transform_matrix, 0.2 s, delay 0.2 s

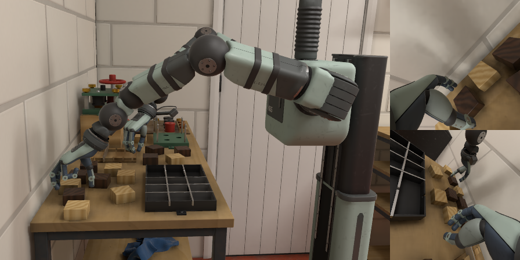R 534 -155 68, 4 2 -100, 75 66 4, 13, tips 13 26 105, 20 53 105, 5 52 105, -8 33 56. L 677 105 48, 1 0 -100, -99 -12 -1, 70, tips 13 2 105, 20 -80 105, 5 -81 105, -8 -34 56. Base. Camera 489 1058 404, -12 -97 -22, -99 11 3
right matrix: -0.659 0.752 0.038 0.534 0.752 0.658 0.020 -0.155 -0.009 0.042 -0.999 0.068; gripper: 0.013; thumb: 0.013 0.026 0.105; index: 0.020 0.053 0.105; middle: 0.005 0.052 0.105; ring: -0.008 0.033 0.056
left matrix: 0.123 -0.992 0.008 0.677 -0.992 -0.123 -0.001 0.105 0.002 -0.008 -1.000 0.048; gripper: 0.070; thumb: 0.013 0.002 0.105; index: 0.020 -0.080 0.105; middle: 0.005 -0.081 0.105; ring: -0.008 -0.034 0.056
base: 0.000 0.000 0.000

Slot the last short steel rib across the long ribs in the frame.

right matrix: -0.398 0.917 0.028 0.576 0.917 0.398 0.005 -0.208 -0.007 0.028 -1.000 0.068
left matrix: 0.123 -0.992 0.008 0.677 -0.992 -0.123 0.000 0.105 0.001 -0.008 -1.000 0.048; index: 0.020 -0.081 0.106
